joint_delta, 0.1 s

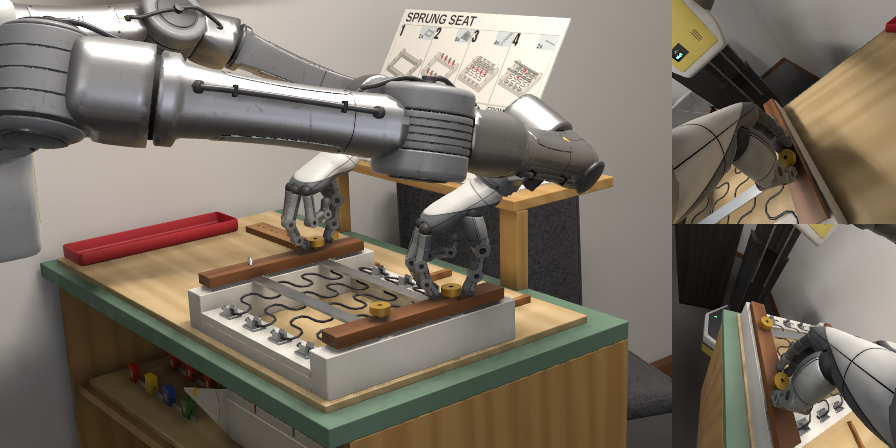R joints 70 39 -78 47 -59 94 56, 647 -186 109, 0 1 -100, -77 63 1, 30, tips 15 28 134, 26 74 136, 7 74 135, -11 44 71. L joints 89 24 -123 38 -36 98 16, 650 137 110, 0 1 -100, 100 -4 0, 30, tips 15 -27 134, 26 -74 135, 7 -73 135, -11 -45 68. Torso joints 752. Base. Camera -288 -1266 592, 55 79 -26, 81 -58 -5

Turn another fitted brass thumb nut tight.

R553435437429428619246500t500500500i500500500m500500500r500500501 L482576532578602389729499t500500500i500500500m500500500r500502503 B500500500
